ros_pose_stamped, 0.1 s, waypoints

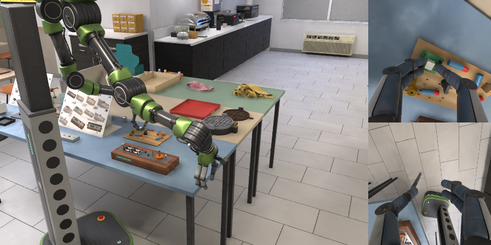R 280 -783 200, 0 0 -100, -95 -31 0, 46, tips 0 -32 145, 12 31 147, -12 31 147. L 502 149 35, 0 -1 -100, 70 -71 1, 22, tips 0 21 146, 12 -19 147, -12 -19 146. Base. Camera -400 -1577 902, 54 74 -40, 80 -59 -2
right_pose: {position: {x: 0.2805, y: -0.7828, z: 0.2005}, orientation: {x: 0.811, y: -0.586, z: 0.001, w: 0.000}}
right_gripper: {position: 0.0463}
right_thumb: {thumb_x: 0.0000, thumb_y: -0.0321, thumb_z: 0.1454}
right_index: {index_x: 0.0115, index_y: 0.0310, index_z: 0.1467}
right_middle: {middle_x: -0.0115, middle_y: 0.0314, middle_z: 0.1468}
left_pose: {position: {x: 0.5019, y: 0.1490, z: 0.0354}, orientation: {x: 0.925, y: 0.380, z: 0.001, w: 0.003}}
left_gripper: {position: 0.0225}
left_thumb: {thumb_x: 0.0000, thumb_y: 0.0205, thumb_z: 0.1456}
left_index: {index_x: 0.0115, index_y: -0.0191, index_z: 0.1466}
left_middle: {middle_x: -0.0115, middle_y: -0.0190, middle_z: 0.1465}
base: {forward: 0.0000, left: 0.0000, turn_left: 0.000}

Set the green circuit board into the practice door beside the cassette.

right_pose: {position: {x: 0.2804, y: -0.7830, z: 0.2008}, orientation: {x: 0.813, y: -0.583, z: 0.002, w: 0.000}}
right_gripper: {position: 0.0464}
right_thumb: {thumb_x: 0.0000, thumb_y: -0.0316, thumb_z: 0.1454}
right_index: {index_x: 0.0115, index_y: 0.0305, index_z: 0.1467}
right_middle: {middle_x: -0.0115, middle_y: 0.0316, middle_z: 0.1468}
left_pose: {position: {x: 0.5019, y: 0.1484, z: 0.0344}, orientation: {x: 0.924, y: 0.383, z: 0.000, w: -0.002}}
left_gripper: {position: 0.0229}
left_thumb: {thumb_x: 0.0000, thumb_y: 0.0208, thumb_z: 0.1456}
left_index: {index_x: 0.0115, index_y: -0.0194, index_z: 0.1467}
left_middle: {middle_x: -0.0115, middle_y: -0.0194, middle_z: 0.1467}
base: {forward: -0.0003, left: 0.0002, turn_left: 0.000}
